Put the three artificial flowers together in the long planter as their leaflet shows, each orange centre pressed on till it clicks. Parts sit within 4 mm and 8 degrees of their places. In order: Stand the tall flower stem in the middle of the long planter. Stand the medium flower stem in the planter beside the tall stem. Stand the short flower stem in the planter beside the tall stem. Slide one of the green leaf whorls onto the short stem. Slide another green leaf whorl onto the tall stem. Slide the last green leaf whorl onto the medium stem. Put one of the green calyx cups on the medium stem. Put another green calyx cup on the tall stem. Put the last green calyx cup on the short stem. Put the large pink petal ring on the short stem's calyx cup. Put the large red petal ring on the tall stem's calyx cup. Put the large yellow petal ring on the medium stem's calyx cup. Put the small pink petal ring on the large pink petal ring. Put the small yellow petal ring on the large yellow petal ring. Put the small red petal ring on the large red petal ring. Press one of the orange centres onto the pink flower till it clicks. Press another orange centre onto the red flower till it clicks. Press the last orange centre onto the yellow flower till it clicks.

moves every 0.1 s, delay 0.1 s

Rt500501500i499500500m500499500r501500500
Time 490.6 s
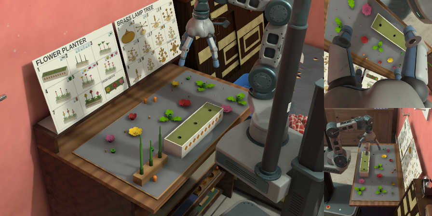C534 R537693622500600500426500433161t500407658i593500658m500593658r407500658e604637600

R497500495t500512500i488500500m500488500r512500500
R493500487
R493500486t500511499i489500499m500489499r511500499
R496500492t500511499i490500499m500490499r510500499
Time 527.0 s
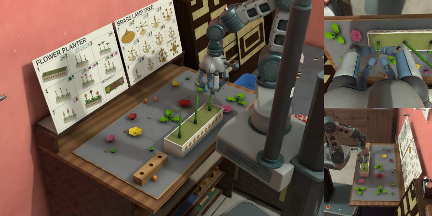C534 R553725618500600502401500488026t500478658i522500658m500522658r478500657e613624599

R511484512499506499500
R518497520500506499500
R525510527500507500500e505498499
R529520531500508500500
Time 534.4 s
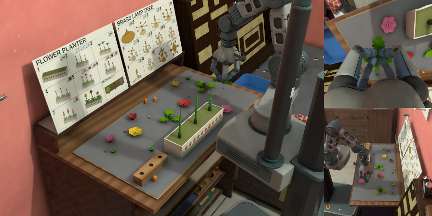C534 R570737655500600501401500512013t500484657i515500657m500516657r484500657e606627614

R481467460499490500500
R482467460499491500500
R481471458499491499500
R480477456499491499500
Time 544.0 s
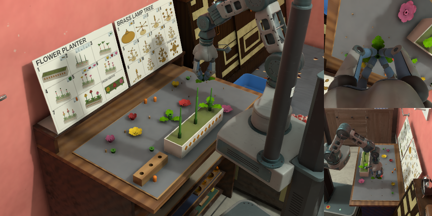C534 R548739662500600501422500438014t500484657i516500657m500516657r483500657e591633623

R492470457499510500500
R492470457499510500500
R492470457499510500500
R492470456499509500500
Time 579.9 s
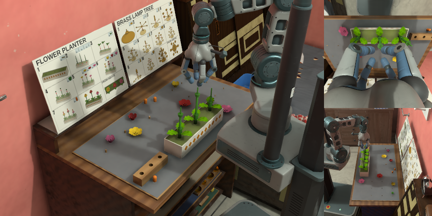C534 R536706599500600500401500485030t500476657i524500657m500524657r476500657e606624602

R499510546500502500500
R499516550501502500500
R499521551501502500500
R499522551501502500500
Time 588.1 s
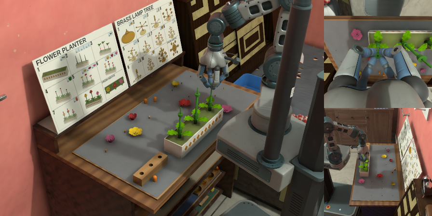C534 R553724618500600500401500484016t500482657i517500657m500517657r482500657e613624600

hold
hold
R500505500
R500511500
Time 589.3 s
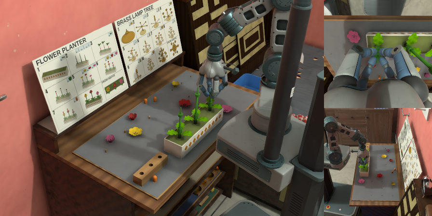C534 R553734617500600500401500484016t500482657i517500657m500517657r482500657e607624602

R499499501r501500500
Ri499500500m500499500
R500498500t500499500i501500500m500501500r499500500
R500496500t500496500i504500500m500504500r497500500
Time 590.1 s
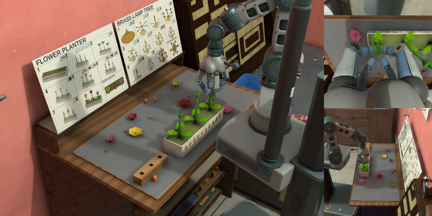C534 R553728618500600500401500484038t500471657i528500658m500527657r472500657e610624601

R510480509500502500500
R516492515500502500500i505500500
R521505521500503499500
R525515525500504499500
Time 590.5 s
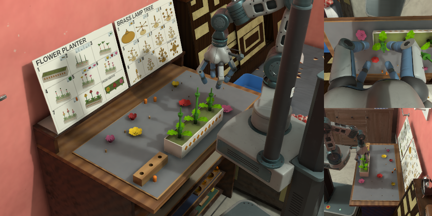C534 R558721622499600500401499487069t500456657i543500658m500543657r456500657e617624598

R526527525500504500500
R524536524500504500500
R522542521500504500500e484504517
R519545519501505500500e484508521
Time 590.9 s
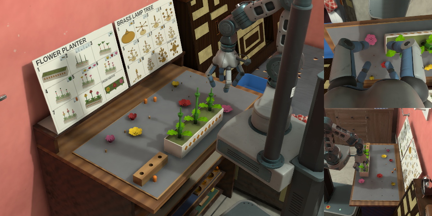C534 R568734633500600499400500493069t500456657i544500658m500544657r456500657e615624599

R514546512501505500500e481513522
R507545507501504500500e478516522
R502538503501503501500e479513519
R501526501e484508514
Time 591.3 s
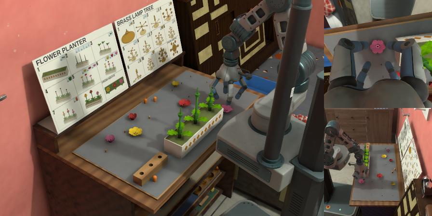C534 R573753638501600499400501499069t500456657i544500658m500544657r456500657e607629609

R500513499e491505507
R499504499e498503501
hold
hold
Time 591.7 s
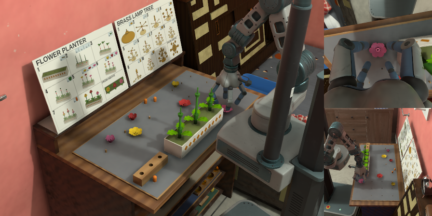C534 R573758637500600500400500500069t500456657i544500658m500544657r456500657e602631613

R500505500
R500510500
R500513500
R500513500
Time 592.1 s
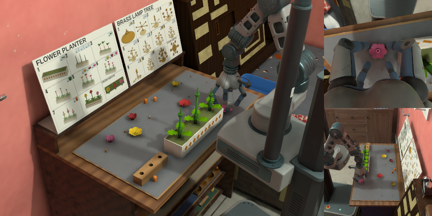C534 R573762638500600500400500500069t500456657i544500658m500544657r456500657e600633615

R500512500
R500511500
hold
R500502500
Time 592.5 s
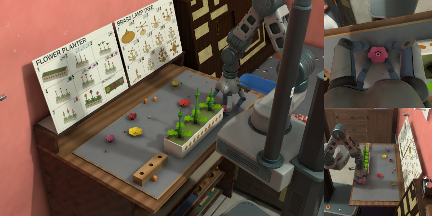C534 R573766637500600500400500500069t500456657i544500658m500544657r456500657e597635617

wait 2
Rt500505500i495500500m500495500r506500500
Rt500510500m500490500r510500500
Ri495500500m500494500r505500500
Rt500504500i495500500m500496500r505500500
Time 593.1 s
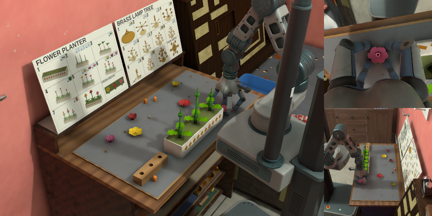C534 R573766638500600500400500500061t500460657i541500658m500540657r460500657e597636618

Rt500502500i495500500m500497500r503500500
Rt500501500i498500499r503500499
Rt500504499i495500498m500494498r506500498
hold
Rt500503499
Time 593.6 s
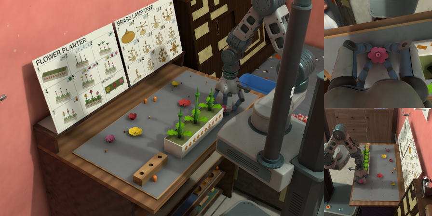C534 R573766638500600500400500500052t500465657i537500657m500536657r464500657e597636618

hold
hold
R500490500
R500479500
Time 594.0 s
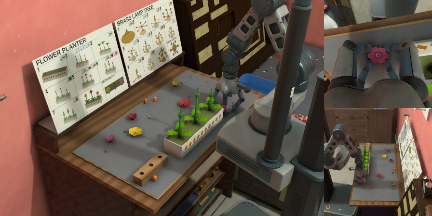C534 R573766637500600500400500500051t500465657i536500657m500536657r465500657e597636618

R500466499500498500500
R499456499500497499500
R495451495500496499500
R489450491500496500500
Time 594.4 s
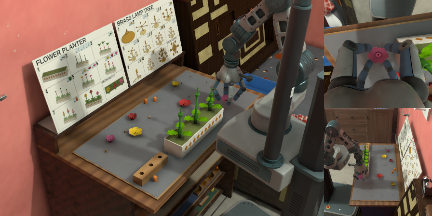C534 R573750637500600501400500497051t500465657i536500657m500536657r465500657e606629610

R483452485499495500500
R479454481499495499500
R477458478499496499500
R475463477499496500500
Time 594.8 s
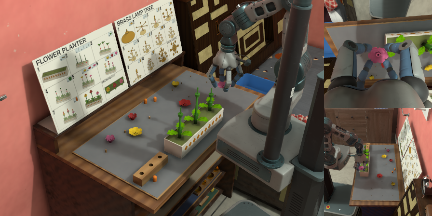C534 R566729630500600501400500491051t500465657i536500657m500536657r465500657e616624599

R474472475499496500500
R473483474500496499500
R478495479
R486504487499498500500
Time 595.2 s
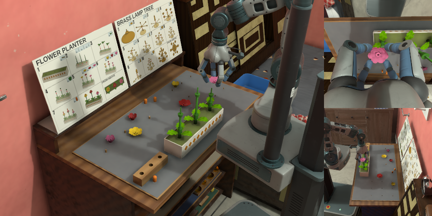C534 R555719620500600501401501485051t500465657i536500657m500536657r465500657e618624598

R494505494
R498502498
hold
hold
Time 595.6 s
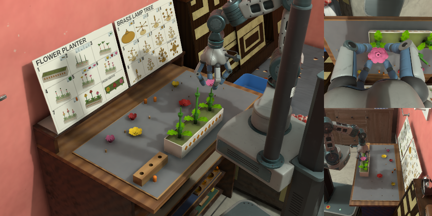C534 R553721618500600500401500484051t500465657i536500657m500536657r465500657e615624599

R500503501500499500500
R500505501
R500506501500499500500
R500505500
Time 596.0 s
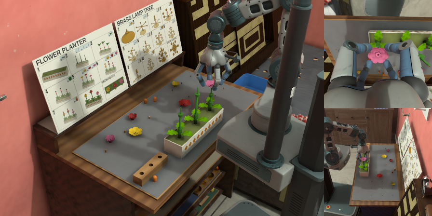C534 R553722618500600500401500483051t500465657i536500657m500536657r465500657e614624599

R501505500
R501505500
R500503500
hold
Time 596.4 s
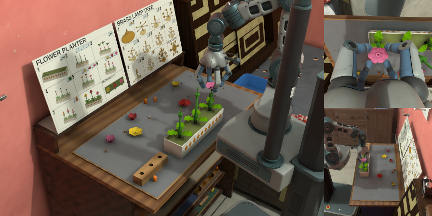C534 R553724618500600500402500483051t500465657i536500657m500536657r465500657e613624599

hold
R500506500
R500512500
R500515500
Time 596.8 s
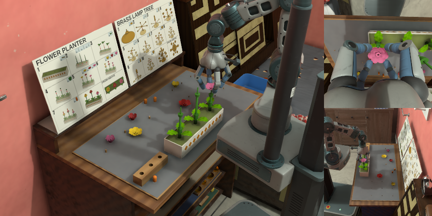C534 R553726618500600500402500483051t500465657i536500657m500536657r465500657e612624600

R500514500
R500508500
hold
hold
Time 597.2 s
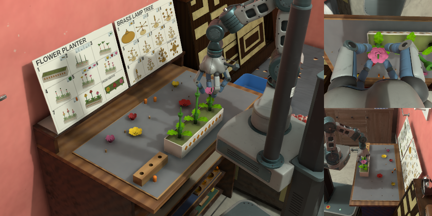C534 R553730618500600500402500483051t500465657i536500657m500536657r465500657e609624601

Ri497499499m500496499r504499499
R500499500t500501500i499500500m500499500r501500500
R500498500t500499500i501500500m500501500r499500500
R500496500t500497500i503500500m500503500r497500500
R500489500t500495500i505500500m500505500r495500500
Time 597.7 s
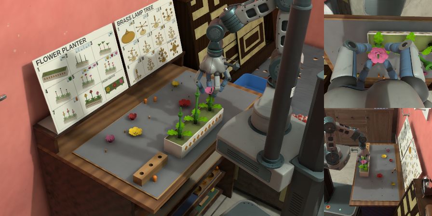C534 R553730618500600500402500483054t500464657i538500657m500537657r464500657e610624601

R499482501t500492500i507500500m500507500r493500500
R497479504i505500500
R494481508
R486489517500502500500
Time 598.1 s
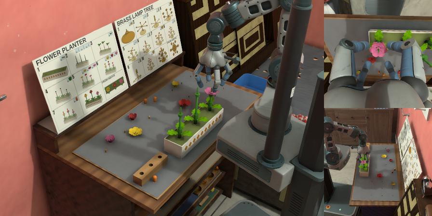C534 R552722619500600500402500483068t500457657i544500657m500543657r457500657e613624600

R478499526500505500500
R473510533500506500500
R472519534500507500500e463511520
R476529530501508500500
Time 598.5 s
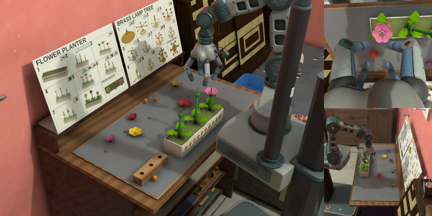C534 R542723631500600499401500489069t500456657i544500657m500544657r456500657e603625604

R481539525501507501500
R481544522501507501500
R482546521501508501500
R484545520501508501500
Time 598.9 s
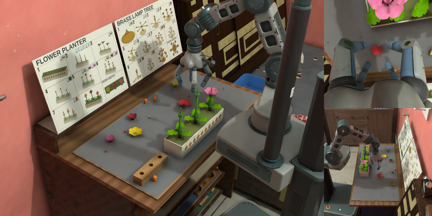C534 R534740641501600499400501500069t500456657i544500657m500544657r456500657e587632613

R485542519501507501500
R489533514501505501500
R493524508501503501500
R498513503
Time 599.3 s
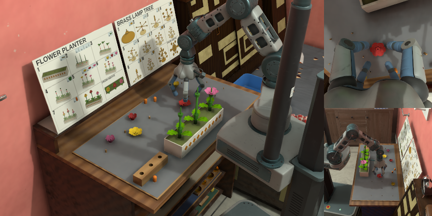C534 R528756648500600499400501509069t500456657i544500657m500544657r456500657e574640622

hold
R500500500
hold
R500501500
R500505500
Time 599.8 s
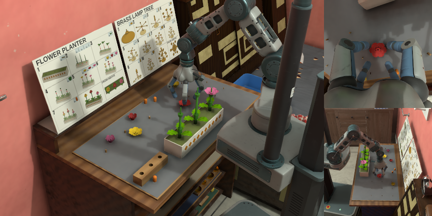C534 R528758649500600500400500510069t500456657i544500657m500544657r456500657e572642623

R500509500
R500512500500499500500
R500513500
R500513499
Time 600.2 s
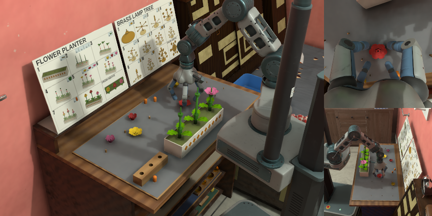C534 R528761649500600500400500509069t500456657i544500657m500544657r456500657e571644624

R500511499
R500506500
hold
R500500500
